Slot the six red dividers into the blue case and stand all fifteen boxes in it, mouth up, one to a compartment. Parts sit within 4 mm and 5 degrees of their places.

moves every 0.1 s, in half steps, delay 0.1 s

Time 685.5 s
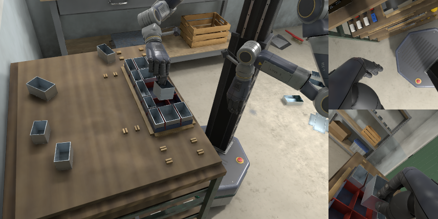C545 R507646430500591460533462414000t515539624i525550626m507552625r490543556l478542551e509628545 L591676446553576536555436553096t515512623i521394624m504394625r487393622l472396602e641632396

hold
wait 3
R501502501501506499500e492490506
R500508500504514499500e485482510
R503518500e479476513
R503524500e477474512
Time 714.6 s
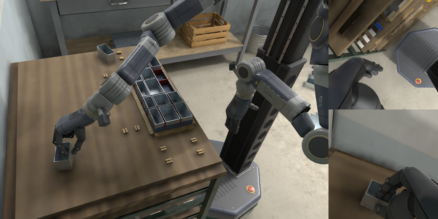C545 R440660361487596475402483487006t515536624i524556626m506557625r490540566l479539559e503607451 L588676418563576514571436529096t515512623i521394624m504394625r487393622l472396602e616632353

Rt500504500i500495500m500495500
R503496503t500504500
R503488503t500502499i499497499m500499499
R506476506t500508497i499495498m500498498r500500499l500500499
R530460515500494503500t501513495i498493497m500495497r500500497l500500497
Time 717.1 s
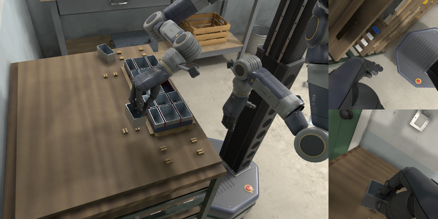C545 R490643394481595474411472464000t515540624i524551626m506552625r490542556l478542551e503623489 L585676422563577511573436525096t515512623i521394624m504394625r487393622l472396602e611632356

B494469449
B495476460
B498487479
B500494489
B501489480
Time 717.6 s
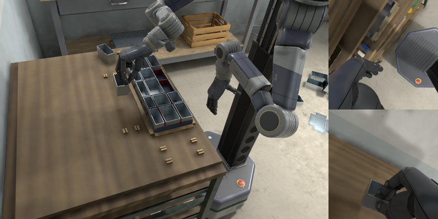C545 R477642426478595476406473478000t515540624i524551626m506552625r490542556l478542551e504623518 L575675440565576501575436515096t515512623i521394624m504394625r487393622l472396602e590632369

B500478462
B500470450
B500467448
B501471455
B500482470
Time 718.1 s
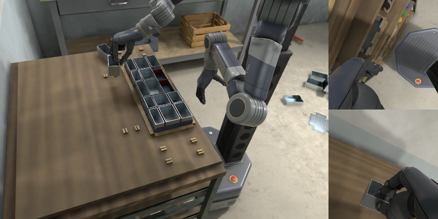C545 R465643459475595480404473493000t515540624i524551626m506552625r490542556l478542551e508623543 L565676457564576491577436502096t515512623i521394624m504394625r487393622l472396602e571632383

B500494489
hold
hold
hold
hold
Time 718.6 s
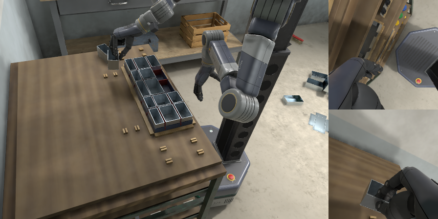C545 R465642463474595481404473496000t515540624i524551626m506552625r490542556l478542551e509623551 L564676458563577489577436499096t515512623i521394624m504394625r487393622l472396602e565632388

hold
hold
hold
hold
hold
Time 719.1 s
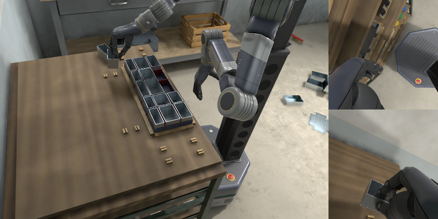C545 R465643465474595481404473496000t515540624i524551626m506552625r490542556l478542551e509623551 L564676460563576489577436500096t515512623i521394624m504394625r487393622l472396602e565632389

R534498502500496503500
R569498504501490504500
R589498503501488504500e518516510
R599498502503486506500e516514507
R602500502503486506500e516514504
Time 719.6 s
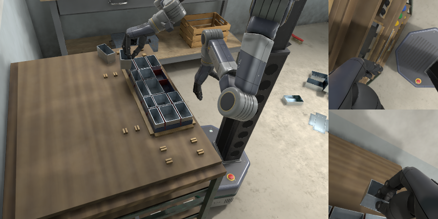C545 R480642465473594480405470489000t515540624i524551626m506552625r490542556l478542551e513626553 L564676460563576489577436500096t515512623i521394624m504394625r487393622l472396602e565632389

R602504502501486504500e516514498
R602508502501486504500e514514494
R598510503501486504500e513514490
R585512502501488504500e508510489
R566514501501490504500
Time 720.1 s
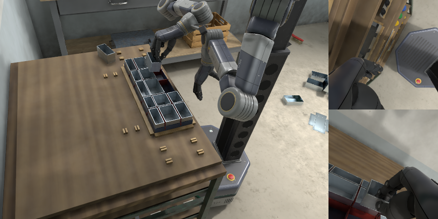C545 R507644465471593477409465476000t515540624i524551626m506552625r490542556l478542551e517630552 L564676459563576489577436500096t515512623i521394624m504394625r487393622l472396602e565632389

R538508501
hold
hold
Rt503514495m500493496r500501500
hold
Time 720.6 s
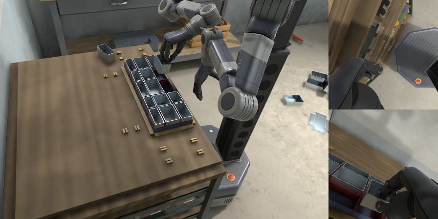C545 R513646465470593477411464473000t515540624i524551626m506552625r490542556l478542551e518631550 L564676459563576489577436500096t515512623i521394624m504394625r487393622l472396602e565632389

hold
L508516497494496497500e487496499
L514534491489492494500e477492500
L517546486483488492500e486500506
L522554483479484490500e497508511
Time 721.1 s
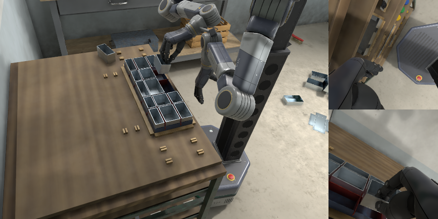C545 R513646465470593477411464473000t516540624i524551626m507552625r490543556l478542551e518631550 L566681458566574487575434507096t515512623i521394624m504394625r487393622l472396602e562631389

L531562483476482488500e489506514
L532566481476482488500e486506517
L532566481476482485500
L537566483476482485500
L537564483477484486500
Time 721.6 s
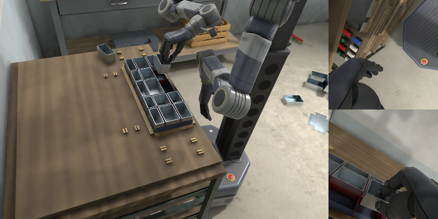C545 R513646465470593477411464473000t516540624i524551626m507552625r490543556l478542551e518631550 L574698453578561484562429534096t515512623i521394624m504394625r487393622l472396602e561634393

L537560483479484485500
L537556485480484486500
L535552487481486487500
L530542490483488489500
L524530493487492493500
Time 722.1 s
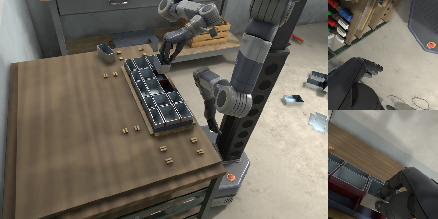C545 R513646465470593477411464473000t516540624i524551626m507552625r490543556l478542551e518631550 L584713448588546485546431556096t515512623i521394624m504394625r487393622l472396602e566639400

L513516496494496497500
L504504499499498499500
hold
hold
R501504501503500506500
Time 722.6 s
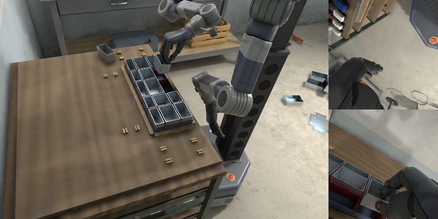C545 R513646465470593477411464473000t516540624i524551626m507552625r490543556l478542551e518631550 L587716447589543487541432561096t515512623i521394624m504394625r487393622l472396602e567641402

R501508501506500508500
R500518500
R500524500
R500522503
R499516504 L501500501
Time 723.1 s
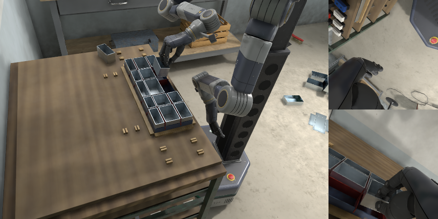C545 R513650465467592479412462472000t516540624i524551626m507552625r490543556l478542551e517631551 L587716447589543486542432561096t515512623i521394624m504394625r487393622l472396602e567641402

R497514503
R501512501
R508508497
R513502496
R506506497499498493500
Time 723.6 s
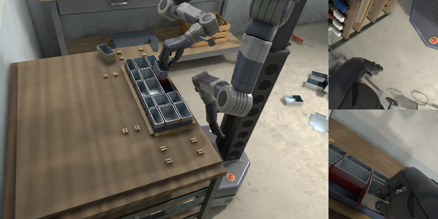C545 R513654465467592479412462472000t516540624i524551626m507552625r490543556l478542551e518631552 L587716448589543486542432561096t515512623i521394624m504394625r487393622l472396602e567641402

R496512501497498486500
R487518507491500477500
R485522507490500470500e499480547
R487522504496500476500
R492518500501500487500
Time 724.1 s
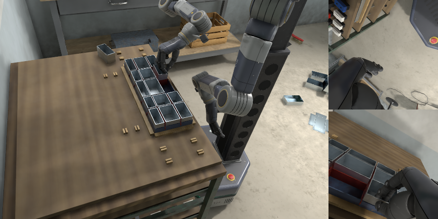C545 R511658466485595474406478473000t516540624i524551626m507552625r490543556l478542551e518628559 L587716448589543486542432561096t515512623i521394624m504394625r487393622l472396602e567641402

hold
hold
R501500501500500500500
hold
Rt502511496i499495498m499495497
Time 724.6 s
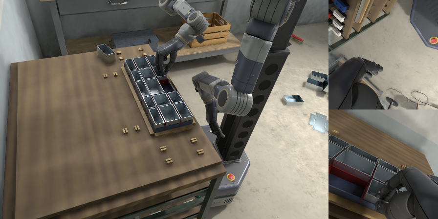C545 R510660466489596474406481472000t516540624i524551626m507552625r490543556l478542551e518628560 L587716448589543486542432561096t515512623i521394624m504394625r487393622l472396602e567641402

R501502501t500504499i500498499m500498499
Rt500499500i500501500m500501500
Rt500497500i500502500m500502500
Rt500496500i499503500m500503500
R501500499t500495500i500504500m500504500
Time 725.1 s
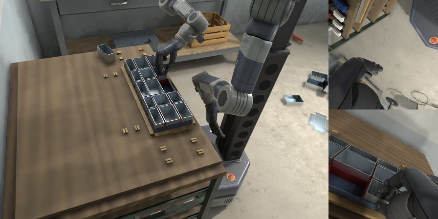C545 R510660466489596474406481472001t516538624i524553626m507554625r490543556l478542551e518628561 L587716448589543486542432561096t515512623i521394624m504394625r487393622l472396602e567641402

R501494499t499490500i499510500m500509500r500499502l501498502
R503478500t499489500r500498506l500499503
R499462504t499495500m499505500r500499504l500499504
R472462520503494500500t499500500i500502500m499502500r500499503l500499503
R441472537506490503500t500503500r500500502l501498504
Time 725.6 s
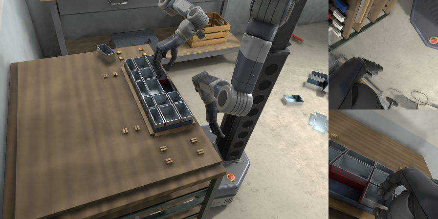C545 R509655466489596475406482472021t515528624i523563626m507563625r490541561l478541554e518628560 L587716447589543486542432561096t515512623i521394624m504394625r487393622l472396602e567641402

R424482549509488503500
R420490553509486503500r500500502l501499504e491430578
R417494553506486503500r500500502l500500502e497424575
R417496553506486503500
R417498553509486503500r500500502
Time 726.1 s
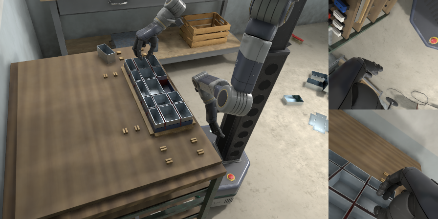C545 R487652480489597480411482459018t515530624i524563626m506563625r490541564l479539559e515611579 L587716448589543486542432561096t515512623i521394624m504394625r487393622l472396602e567641402

R417500553507488504500
R417502553507488504500e499430533
R418506552507486504500r500499501e492424523
R418508552507486504500
R421508552507488504500
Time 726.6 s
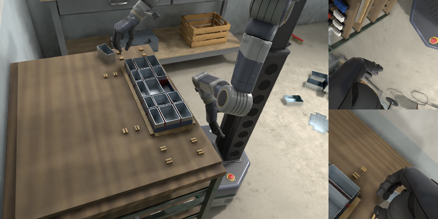C545 R464653495488598486418483446018t515530624i524563626m506563625r490540566l478539559e515591590 L587716448589543486542432561096t515512623i521394624m504394625r487393622l472396602e567641402

R433508543506490506500
R448510533504492504500
R472506517
R493500504501498501500
hold
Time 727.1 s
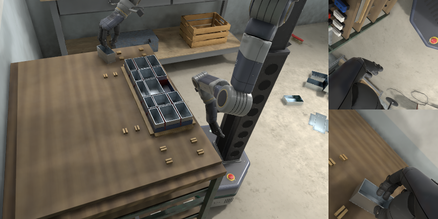C545 R449655505487599489422483440018t515530624i524563626m506563625r490540566l478539559e511577589 L586716448589543486542432561096t515512623i521394624m504394625r487393622l472396602e567641402

hold
hold
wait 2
R503500497
hold
hold
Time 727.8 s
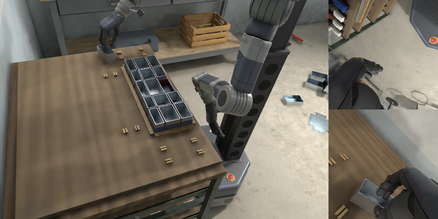C545 R449655505486599490422483439018t515530624i524563626m506563625r490540566l478539559e511577589 L587716448589543486542432561096t515512623i521394624m504394625r487393622l472396602e567641402

R503498500
hold
R504504499t500504500i500494499m500496500
R504516499497500500500
R504522499t500504500i500495500m500496500
R504520499t500504500i500496500m500495500
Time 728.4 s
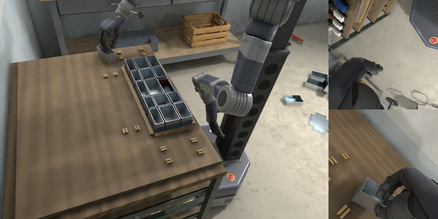C545 R450658504487598489422482440011t515534624i524558625m506560625r490540566l478539559e512580589 L587716448589543486542432561096t515512623i521394624m504394625r487393622l472396602e567641402

R503514500i500496500e497512494
R501508501t500504500i500495500m500495500e499502499
Rt500504500i500496500m500495500e497500497
Rt500504500i500496500m500495500
R503486497t500504500
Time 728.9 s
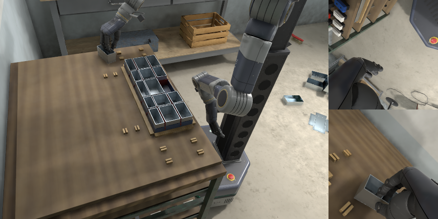C545 R450661505486598489422482440000t515538624i524553626m506554625r490540566l478539559e512583589 L587716448589543486542432561096t515512623i521394624m504394625r487393622l472396602e567641402

R503466497t500504499i499498499m500499499
R501452499t501510496i498496498m500497497r500500498l501501498
R503448500t501514494i498493497m499494496r500500497
R521454484501502501500l501501497
R551464460500506503500i499492497m499493497r500500497e507534504
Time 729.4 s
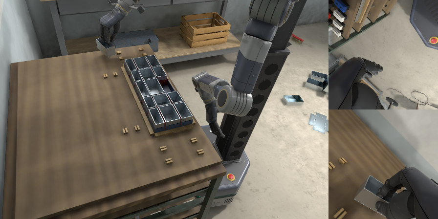C545 R450651504486598489422482440000t515540624i523552625m506553625r490540564l479540557e512575589 L587716448589543486542432561096t515512623i521394624m504394625r487393622l472396602e567641402

R573474443497510506500r500500497l500500498e506568497
R583482436497512509500l500500498e498580484
R587486428499512507500i498494498r500500497l500500498e484580465
R587490428499512507500e473572445
R587492428499512507500t502513495r500500497l500501498e465566430
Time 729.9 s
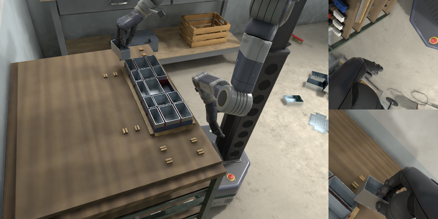C545 R471645487480597489418477448000t515540624i524551625m506552625r491540560l479540554e512591587 L587716448589543486542432561096t515512623i521394624m504394625r487393622l472396602e567641402

R587494428499512507500e461562411
R588494430499512507500e461558391
R588498430501512507500i498493497m500494497r499501499l500501498e466556374
R588500430501512507500e477552360
R588500430500512508500e491546354
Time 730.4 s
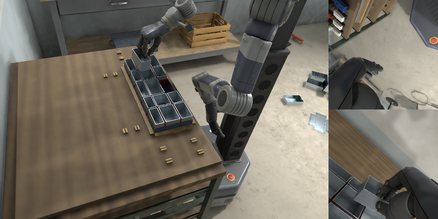C545 R494644467472596490414471458000t515540624i524551625m506552625r490540557l478541552e502608560 L587716448589543486542432561096t515512623i521394624m504394625r487393622l472396602e567641402

R588502430500512508500r500502499e510542353
R588504430500512506500e527536355
R581506437500510506500
R569506447500506506500e568560419
R549508464499504504500e592586467
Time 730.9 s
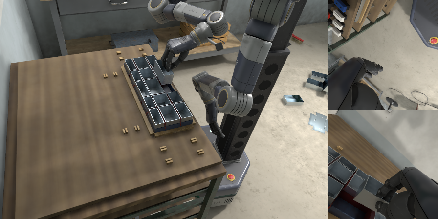C545 R516644448465593493412465467000t515540624i524551625m506552625r490542556l478542551e506619521 L587716447589543486542432561096t515512623i521394624m504394625r487393622l472396602e567641402

R524508487500502503500e561556495
hold
hold
hold
hold
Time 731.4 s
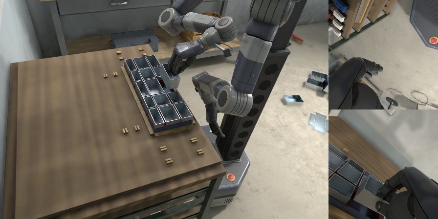C545 R521646445464593494412464469000t515540624i524551625m506552625r490542556l478542551e518630517 L587716447589543486542432561096t515512623i521394624m504394625r487393622l472396602e567641402

R504498501
R504498504
hold
hold
hold
R499502501500502503500
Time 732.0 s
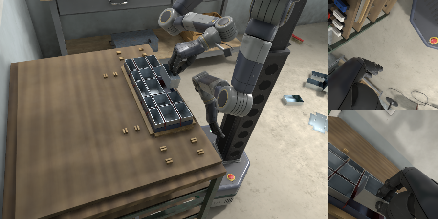C545 R521646445464593494412463469000t515540624i524551625m506552625r490542556l478542551e518630517 L587716447589543486542432561096t515512623i521394624m504394625r487393622l472396602e567641402

R497508500499502507500
R500518500
R501524501
R499522504
R496516504
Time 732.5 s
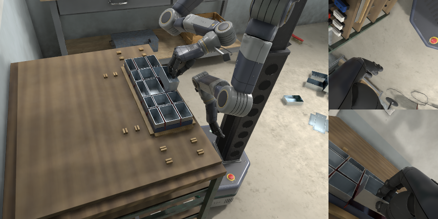C545 R520649445461592494413461470000t515540624i524551625m506552625r490542556l478542551e519632518 L587716447589543486542432561096t515512623i521394624m504394625r487393622l472396602e567641402

R497514503
R501514501
R508508500
R511500497
R507504499500500494500
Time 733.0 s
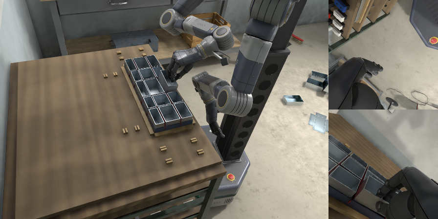C545 R520653446461592494413461470000t515540624i524551625m506552625r490542556l478542551e520633520 L587716447589543486542432561096t515512623i521394624m504394625r487393622l472396602e567641402

R496512501498500487500
R487520504496500479500
R483524506494498472500e499506541
R487520504497498477500
R493516501501500487500
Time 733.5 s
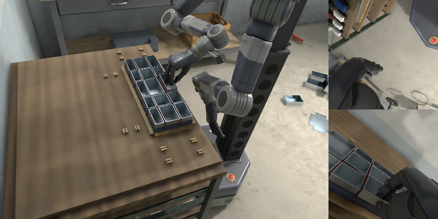C545 R518658445475597491408474470000t515540624i524551625m506552625r490542556l478542551e521634526 L587716447589543486542432561096t515512623i521394624m504394625r487393622l472396602e567641402

hold
hold
R503500500500500500500
R501500501
hold
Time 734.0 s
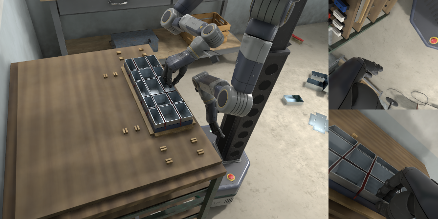C545 R518660445481598492407480470000t515540624i524551625m506552625r490542556l478542551e521635527 L587716447589543486542432561096t515512623i521394624m504394625r487393622l472396602e567641402

hold
R501502501t501507498i499497499m500497499
Rt499500500i500499500m500499500
Rt500498500i500501500m500501500
Rt500497500i500503500m500503500
R501500501t500496500i500504500m500504500
R501496501t500491500i500511500m500510500r500499502l500499501
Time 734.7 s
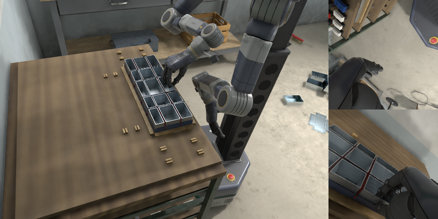C545 R518660446481598492407480470001t515538624i524553625m507554625r490542556l478542551e521635527 L587716447589543486542432561096t515512623i521394624m504394625r487393622l472396602e567641402

R501478501t500480500i500516500m500517500r500497503l501497503
R504458501t500478500i500522500m500521500r500499506l501498505
R514440511t500486500r500499504l500499503
R523432520r500500503l500500502e487486476
R527440521r500500502l500500502e496492476
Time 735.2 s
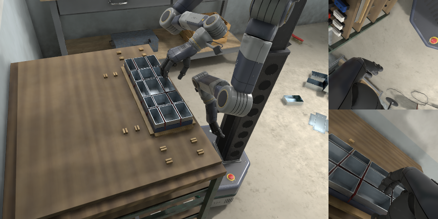C545 R519650447481598492407480470046t515516624i524577626m507577625r490540562l479539555e520633525 L587716447589543486542432561096t515512623i521394624m504394625r487393622l472396602e567641402

R528452517r500500502e541526484
R527458515500500500500r500500502e600562492
R523464520r500500502l500500502e620562495
R521470524r500500502e609544495
R521472521l500500502e595530492
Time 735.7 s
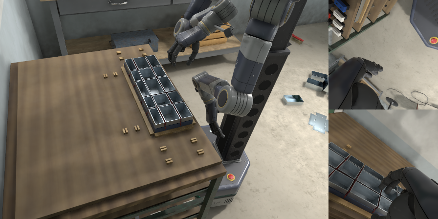C545 R526637452482598491407480470048t515515624i524578626m507578625r490540565l478539558e536642520 L587716447589543486542432561096t515512623i521394624m504394625r487393622l472396602e567641402

R521474521e583518489
R523472520e576512488
R526474522e572506492
R534482528e568506502
R534490528e558504509
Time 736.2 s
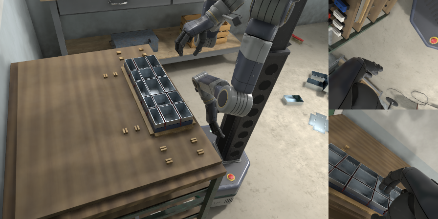C545 R533630457481598491407480470048t515515624i524578626m507578625r490540566l478539559e559647517 L587716447589543486542432561096t515512623i521394624m504394625r487393622l472396602e567641402

R521496518e533502507
hold
hold
hold
hold
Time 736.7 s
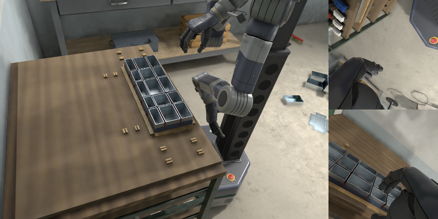C545 R536629460481598491407479470048t515515624i524578626m507578625r490540566l478539559e566647518 L587716447589543486542432561096t515512623i521394624m504394625r487393622l472396602e567641402

hold
hold
hold
hold
hold
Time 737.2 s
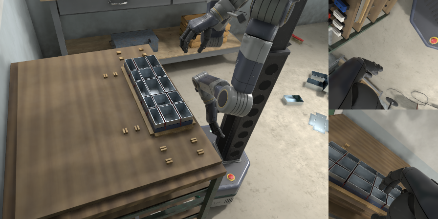C545 R536629460481598491407480470048t515515624i524578626m507578625r490540566l478539559e566647518 L587716447589543486542432561096t515512623i521394624m504394625r487393622l472396602e567641402

hold
hold
hold
hold
hold
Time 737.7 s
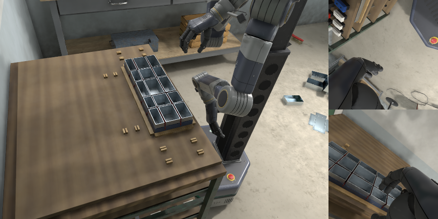C545 R536629460481598491407480470048t515515624i524578626m507578625r490540566l478539559e566647518 L587716447589543486542432561096t515512623i521394624m504394625r487393622l472396602e567641402

done
